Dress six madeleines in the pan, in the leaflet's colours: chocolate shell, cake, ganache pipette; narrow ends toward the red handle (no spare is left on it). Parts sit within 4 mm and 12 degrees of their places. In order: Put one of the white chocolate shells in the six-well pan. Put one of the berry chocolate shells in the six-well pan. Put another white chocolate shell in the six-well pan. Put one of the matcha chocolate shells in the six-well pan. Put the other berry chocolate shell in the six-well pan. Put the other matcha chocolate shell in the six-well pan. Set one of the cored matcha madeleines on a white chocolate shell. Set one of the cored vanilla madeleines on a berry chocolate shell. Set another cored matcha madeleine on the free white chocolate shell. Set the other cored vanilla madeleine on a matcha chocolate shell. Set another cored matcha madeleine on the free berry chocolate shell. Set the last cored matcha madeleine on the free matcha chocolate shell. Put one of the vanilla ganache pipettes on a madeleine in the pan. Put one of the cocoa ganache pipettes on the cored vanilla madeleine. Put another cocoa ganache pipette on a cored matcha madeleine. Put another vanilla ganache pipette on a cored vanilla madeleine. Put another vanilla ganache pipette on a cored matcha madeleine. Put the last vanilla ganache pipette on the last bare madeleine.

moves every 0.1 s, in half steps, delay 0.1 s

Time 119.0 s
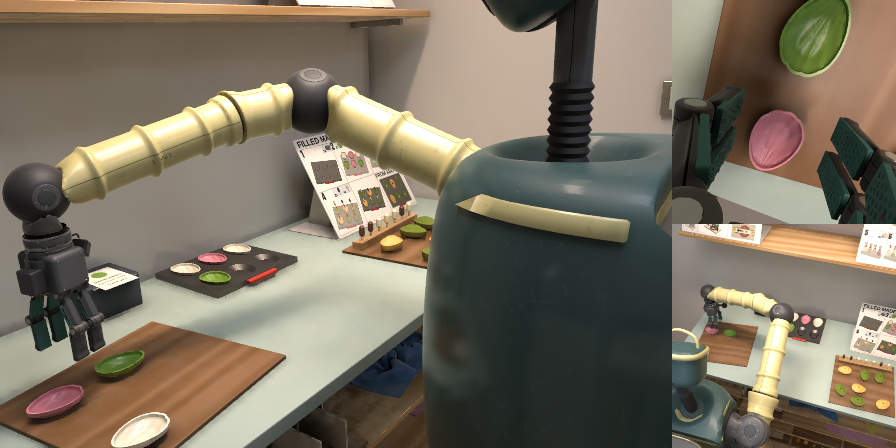C517 R392601450501600501587500451071e486522521

R491520477498516501500
R497510490
hold
hold
R500498500500500500500
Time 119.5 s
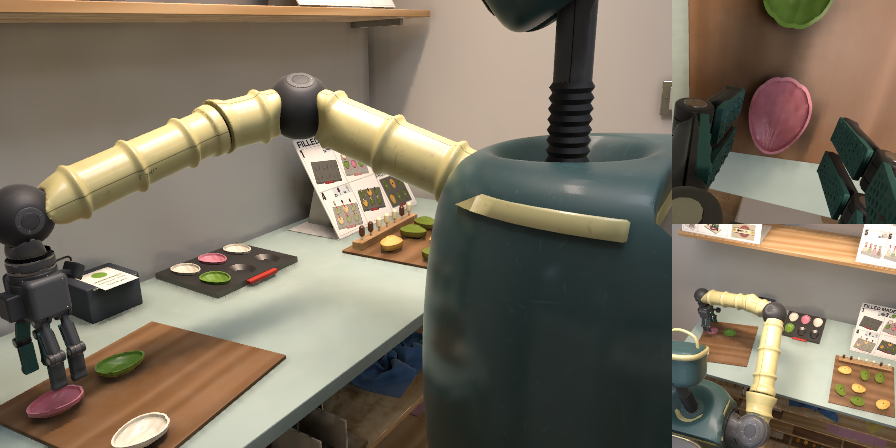C517 R390606443500600500579500439071e482523516

R500500500
R498510501500502500500
R497520502
R495534503500502500500
R497542502
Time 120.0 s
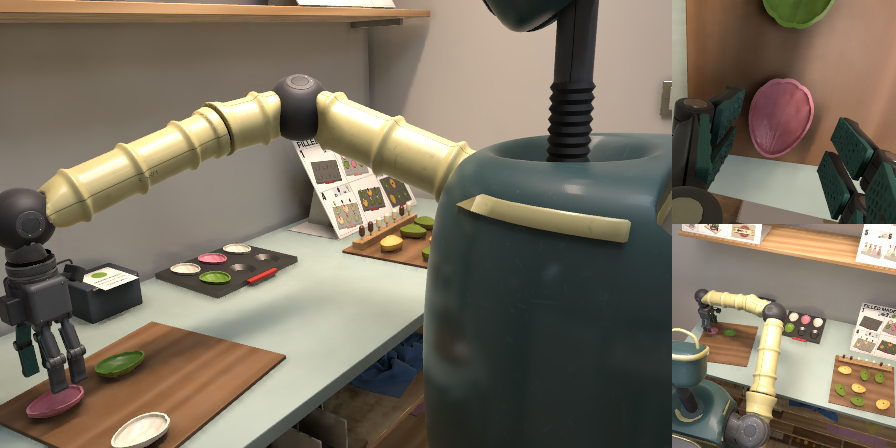C517 R390608444500600500579500438071e482525516

R498538501
R500526500
R500516500
R500508500
hold
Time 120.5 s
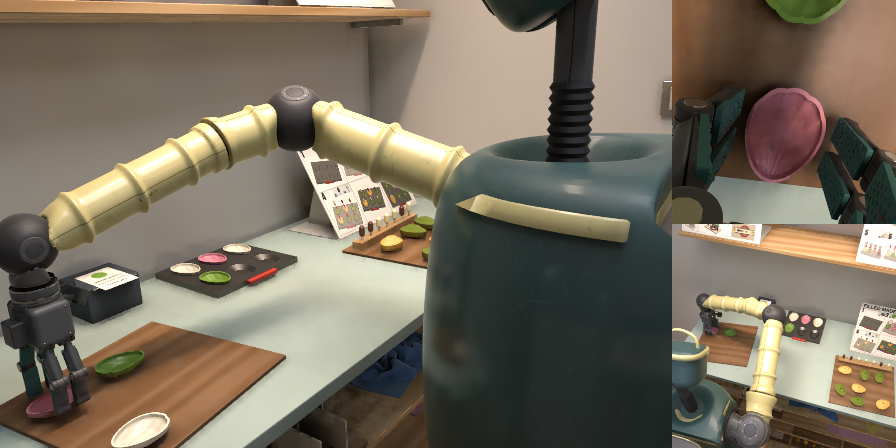C517 R389617444500600500578500438071e480529516

hold
R500500500500502500484
hold
hold
hold
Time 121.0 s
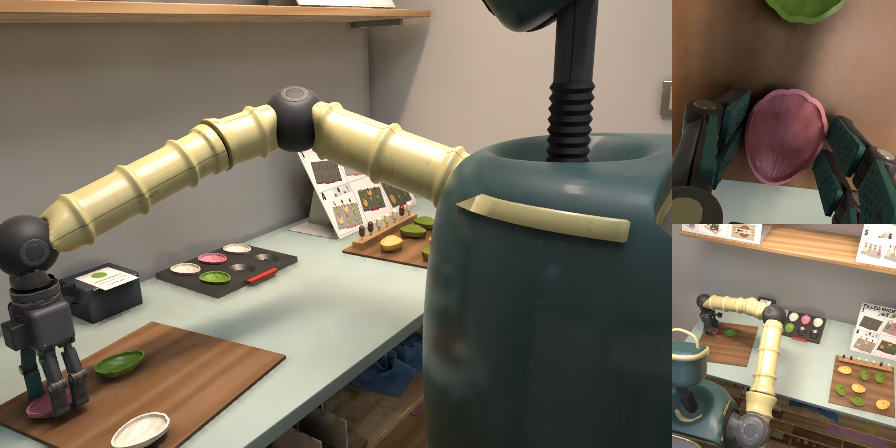C517 R389617444500600500578500437058e480529516

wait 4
R502502499
hold
R501502502
hold
hold
R500488500
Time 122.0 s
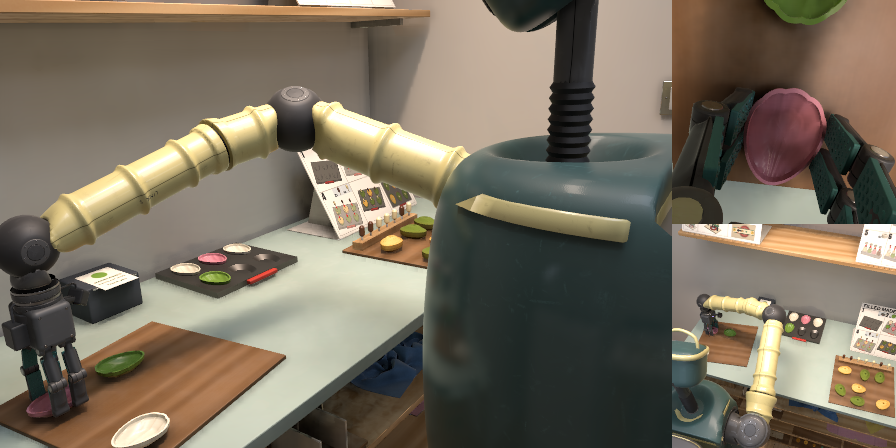C517 R389617444500600500578500437057e480529516

R501470502500498500500
R502442508500496500500
R509424520500492500500
R519424549500484500500
R527434575500476500500
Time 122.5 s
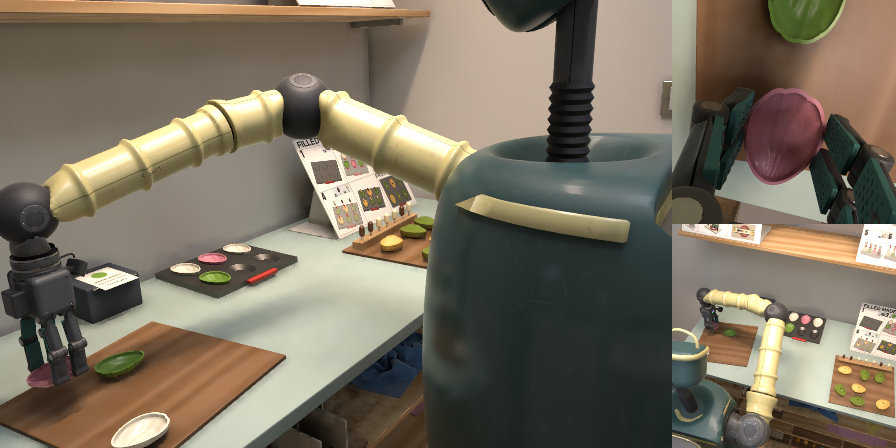C517 R390606446500600500580500440057e483524518

R534456598500468500500
R541478611500464500500
R543494614501464497500
R543498614501462497500
R543500614500462500500
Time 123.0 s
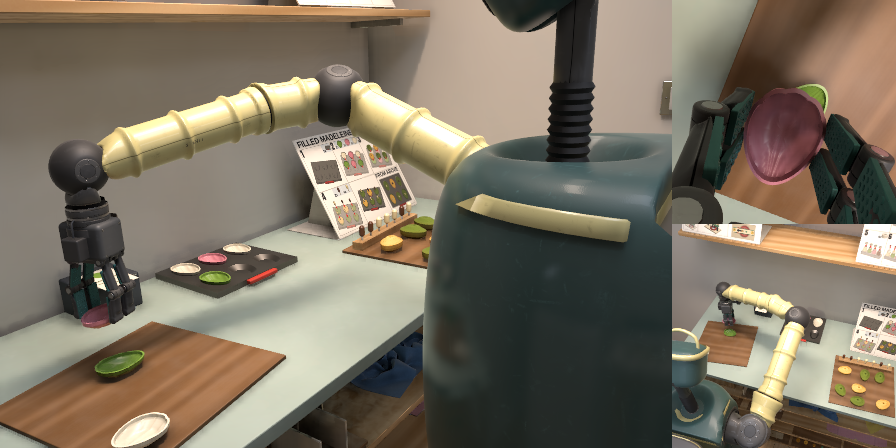C517 R401596476500600500595500470057e499522538

R543500614500464500500
R543500614502464499500
R540500613502462499500
R541500615501462497500
R544500616501464497500
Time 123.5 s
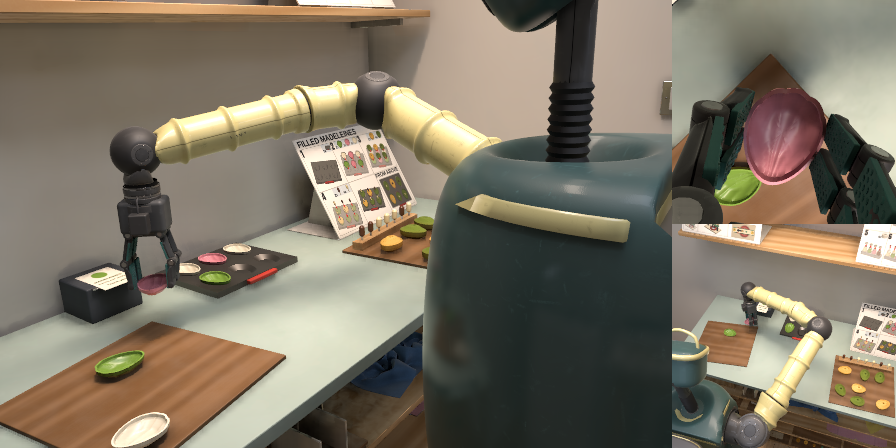C517 R411596504499600500600501502057e519526557

R543500614502464499500
R543498614502462499500e569526543
R542498612500462500500
R541500615500464500500
R541500615502464499500
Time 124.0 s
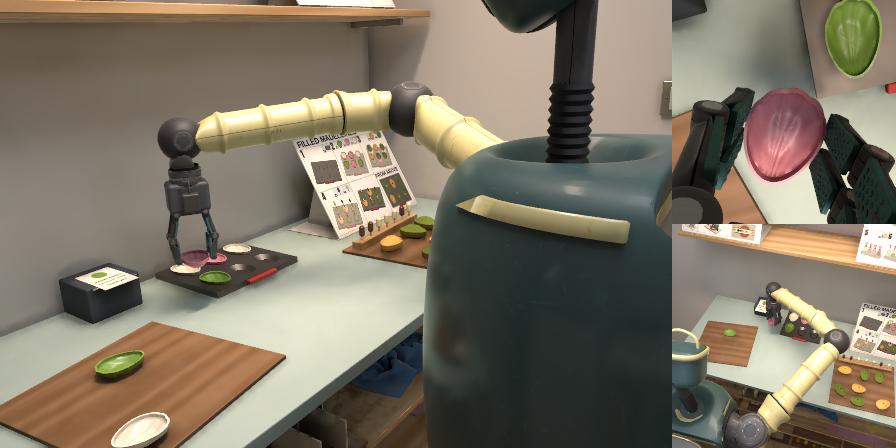C517 R424596539499600499592501540057e538533569

R542502612502462499500
R541508611502462499500
R539518604502464499500
R531526586502466499500
R524530565502470499500
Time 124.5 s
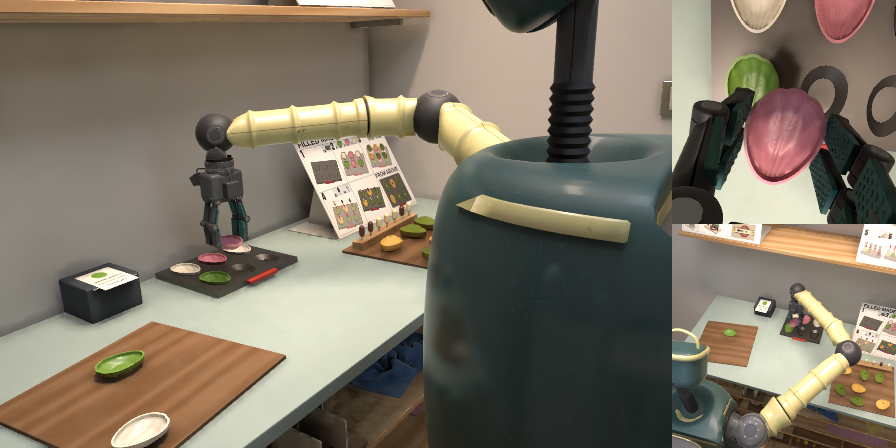C517 R434598567500600500575500567057e553538576

R515526542500480500500
R509518523500488500500
R503508510
hold
hold
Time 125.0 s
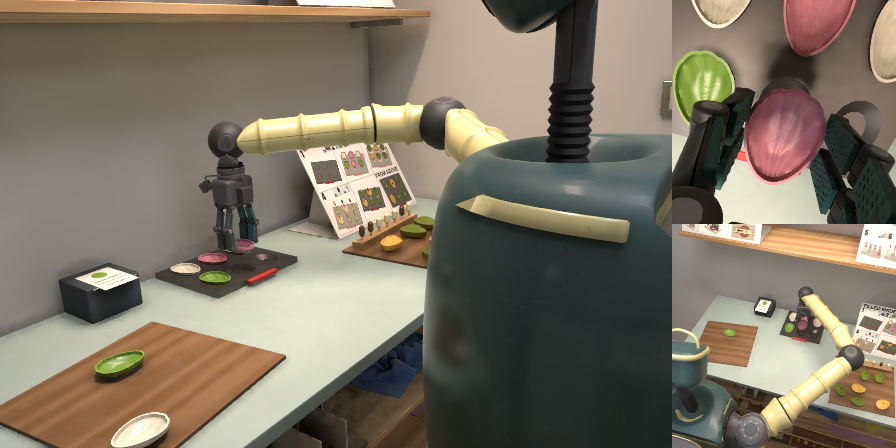C517 R438604578500600499562500579057e558542579

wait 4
R499498498
hold
hold
R501516497
R501534497
R502544499
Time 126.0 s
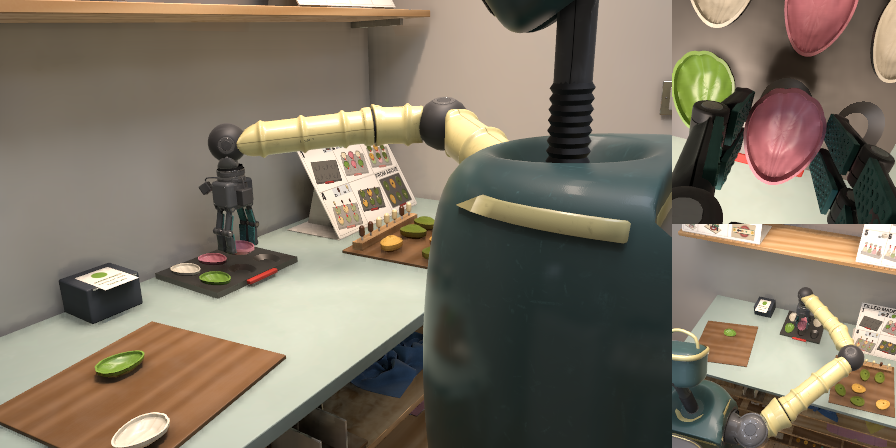C517 R438605578500600500562500578057e558543579

R502546499e503524505
R501538497e500522504
R499528498e499514503
R499518498
R501512497
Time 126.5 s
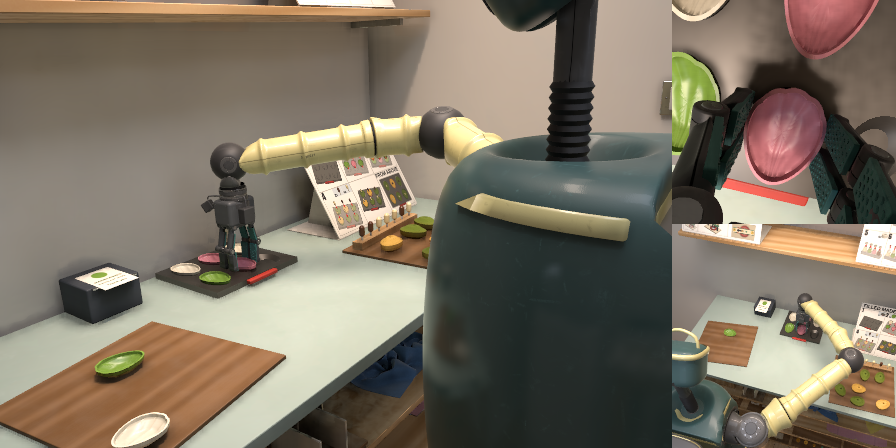C517 R438616578500600500562500578057e557548580

hold
R500502500501500502513
hold
hold
hold
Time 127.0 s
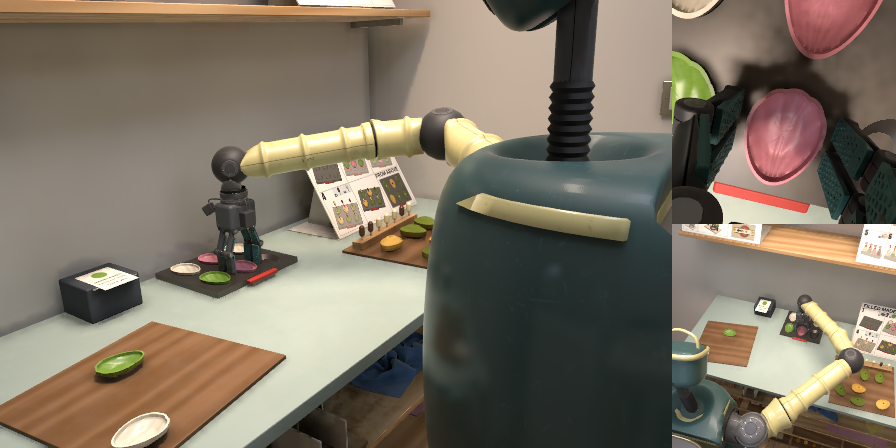C517 R438618578499600500562500578070e558549580

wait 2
R499486498
R498470497
R497444488502504499500
R494428473501510497500
R482428445500522500500
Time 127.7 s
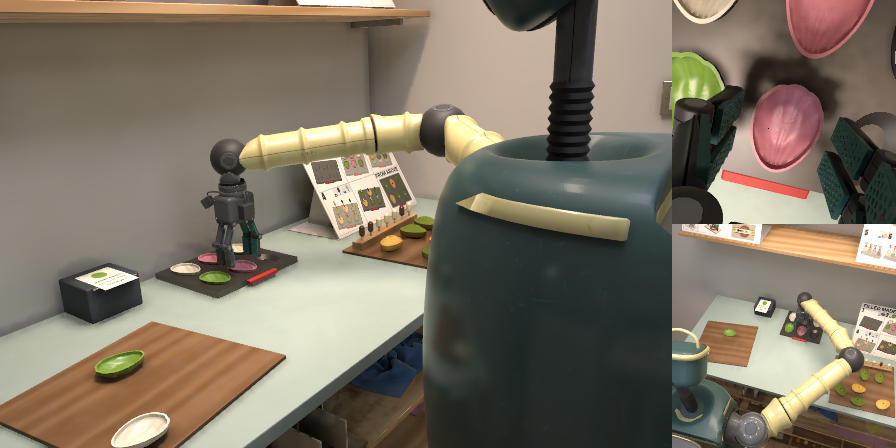C517 R438611577500600500563500578070e558545579

R472442419500534500500
R466464397500542500500
R464484389500546500500e451480480
R464494385500548500500e446484478
R462498386497548499500
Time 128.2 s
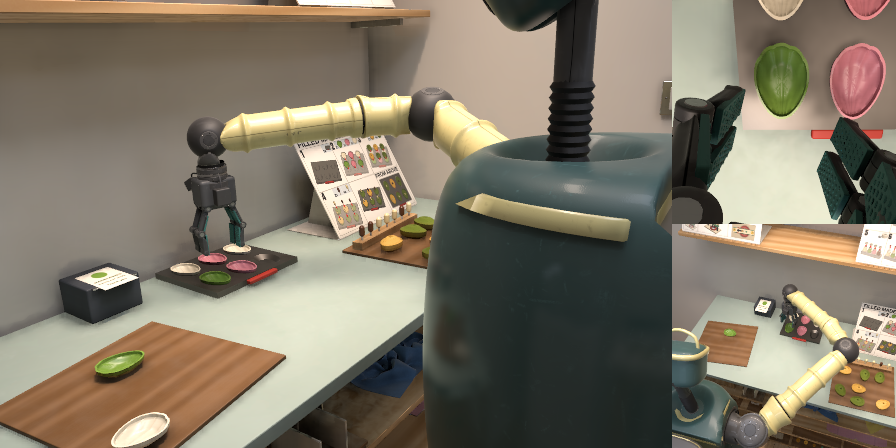C517 R431599554500600501585500553070e549537575

R462500386498548501500
R464500385500548500500
R463500383498548501500
R463500383498548501500
R463500387498548501500
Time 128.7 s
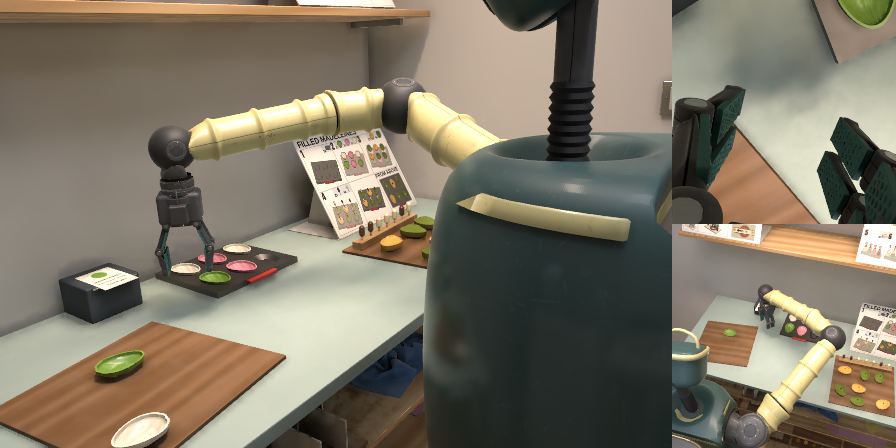C517 R420598522500600500600500510070e532530566

R464498385498550501500
R464500385500548500500e430482446
R462502386500548500500
R464508389498548501500
R468516396498548501500
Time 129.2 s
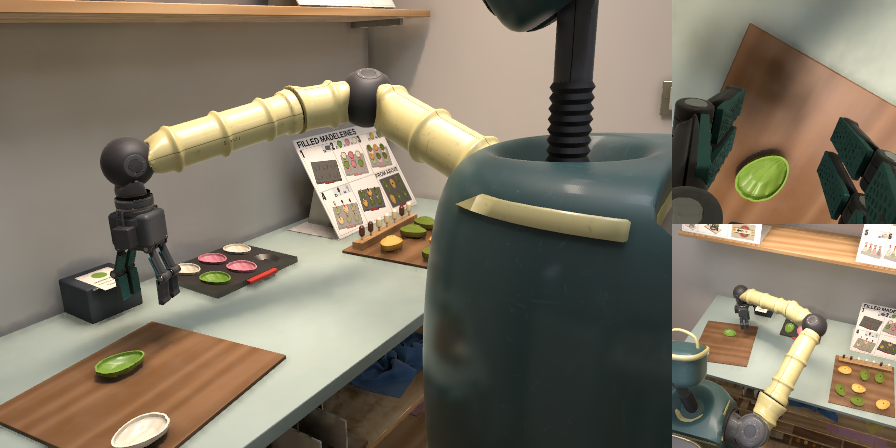C517 R410599491501600501593500464070e512524551

R472524412499544503500
R477530432501538502500
R486524455498526501500
R493516476498516501500
R498508492
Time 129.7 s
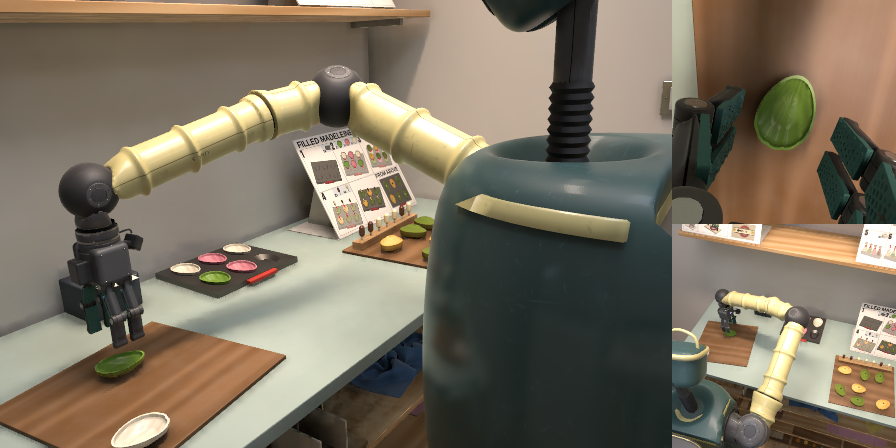C517 R403605469500600500573500432070e499522537

hold
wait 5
R500500500
hold
hold
R500510500
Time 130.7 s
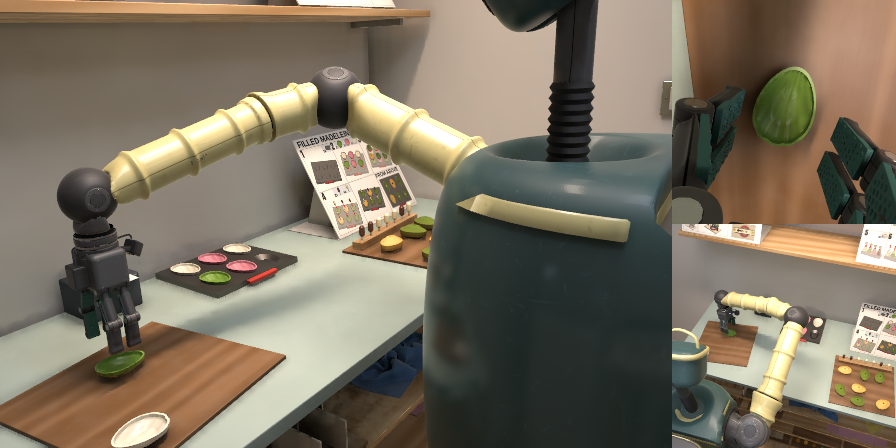C517 R403606468500600500571500430070e498522537

R500520500
R499534498
R499542498
R499538498
R498528501
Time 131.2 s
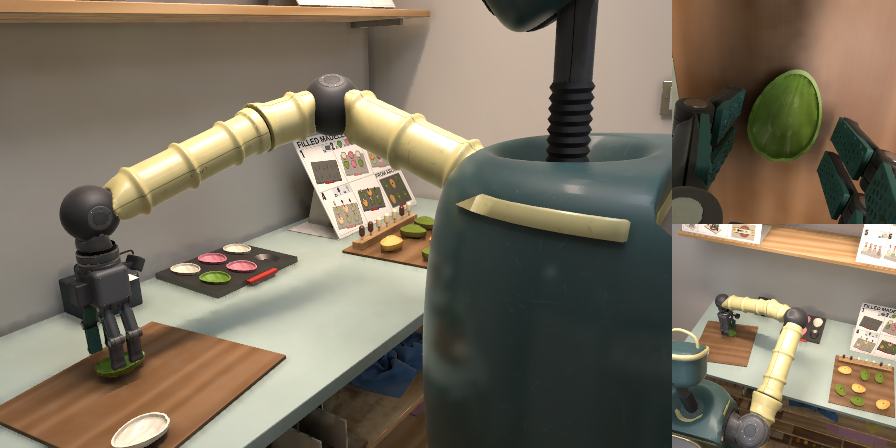C517 R403614468500600500571500430070e497526537

R500516500
R500508500
R500504500
hold
R502500499500502500484
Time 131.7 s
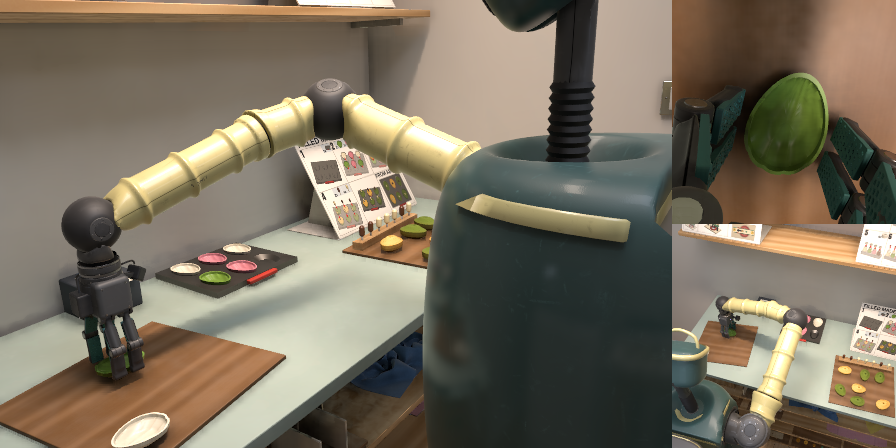C517 R403617468500600500571500430070e496528537

hold
R500500500500500500500
hold
hold
hold
R500486500
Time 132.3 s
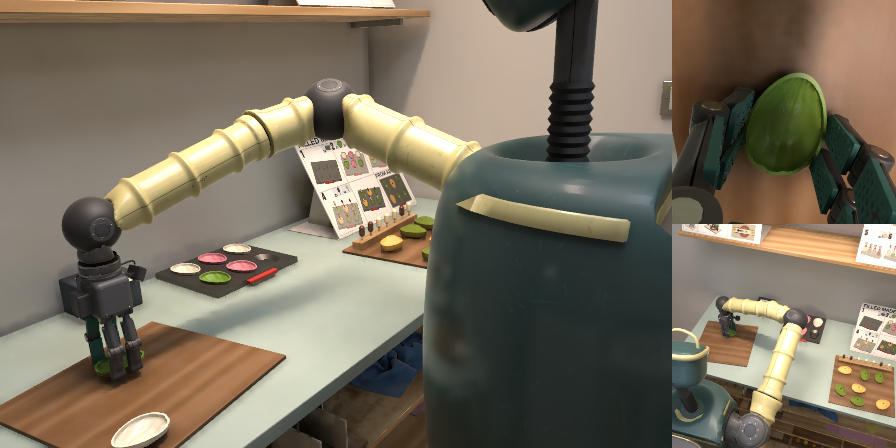C517 R403617468500600500571500430057e496528537

R501468502
R505440509500504500500
R509420523500508500500
R519420554500518500500
R531436582500526500500
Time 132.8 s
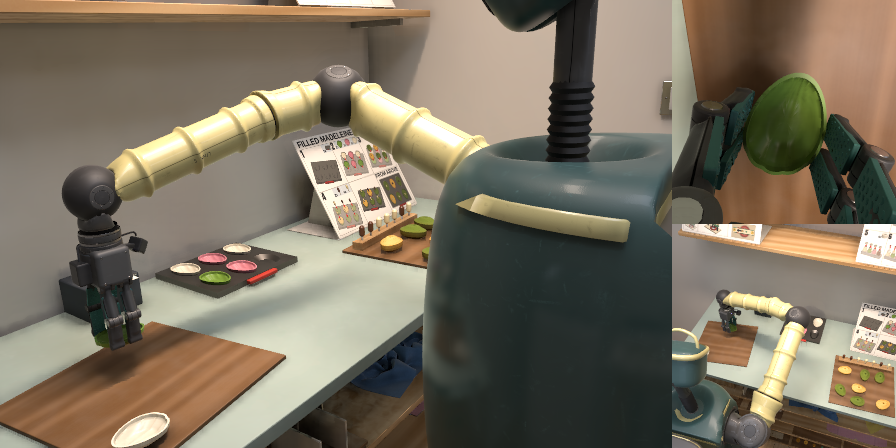C517 R404603472500600500568500426057e500522538

R540460602499532498500
R544480613501536497500
R545494615502538499500
R545498617502538499500
R546500619500538500500
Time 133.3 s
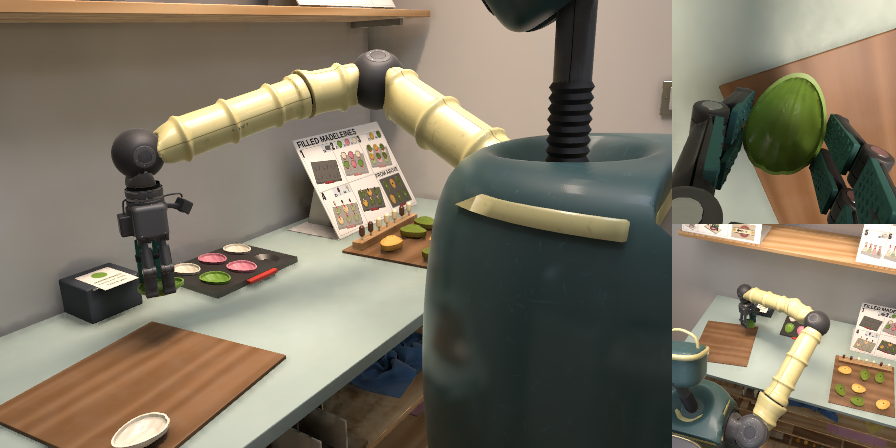C517 R415596501500600500540500408057e519516552

R544500617500536500500e576510548
R546500616502536499500
R545500617502538499500
R545498617502538499500
R545498615500538500500
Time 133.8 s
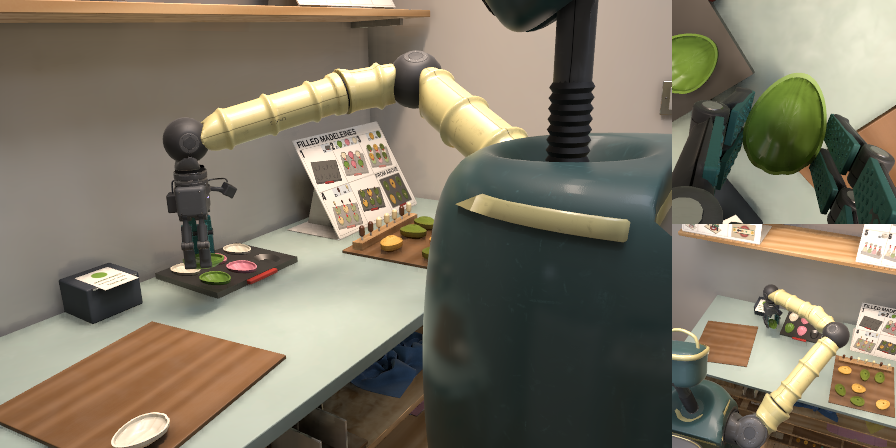C517 R428596534500600500505500400057e540517564

R546500616500538500500
R545498617502538499500
R544498616502536499500
R544500613502536499500
R544508613502538499500
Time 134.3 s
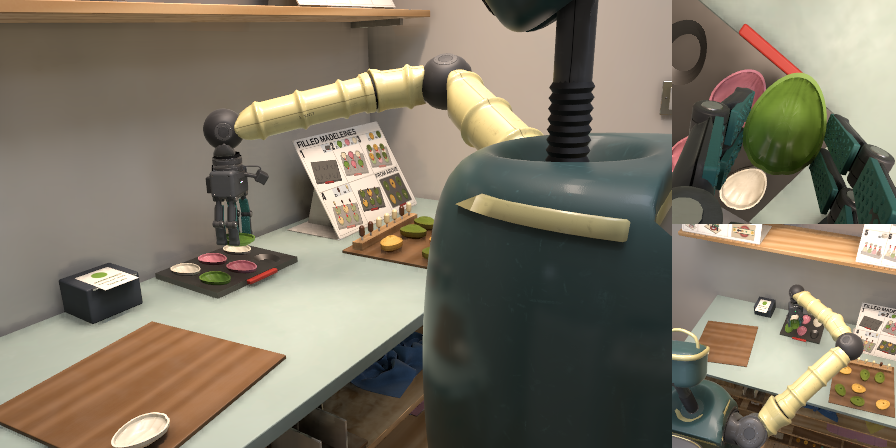C517 R439596563500600500473499404057e557520571

R542516610502538499500e538524517
R535526593502534499500e530526515
R528532572502530499500
R516526544502522499500
R507518524503512501500
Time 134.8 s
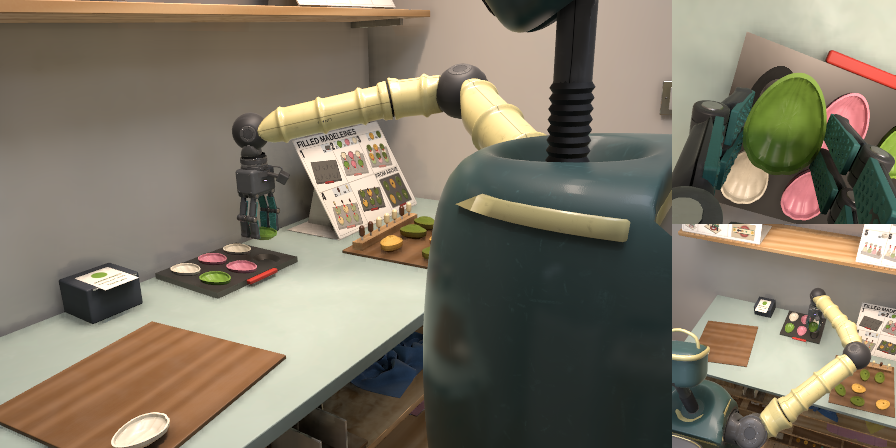C517 R450601591500600499443500418057e567525575

R503508510
R501502502500502500500
hold
hold
hold
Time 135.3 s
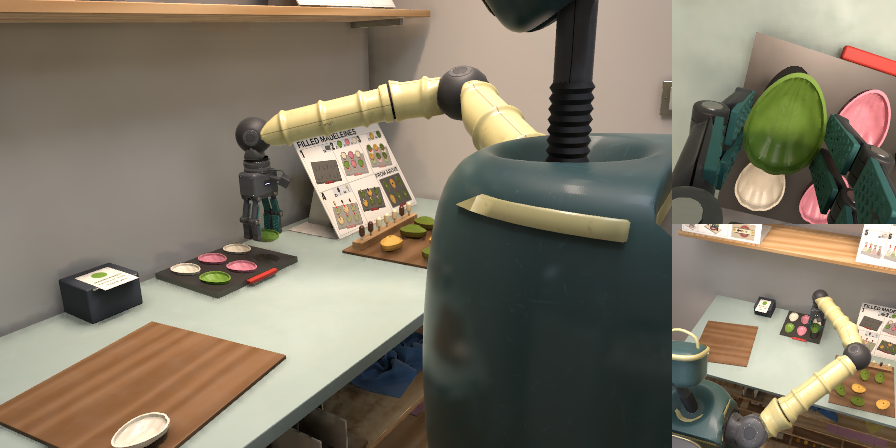C517 R451604594500600500438500422057e567526576

R501498497
R500498496
R500498496
hold
hold
R499516498
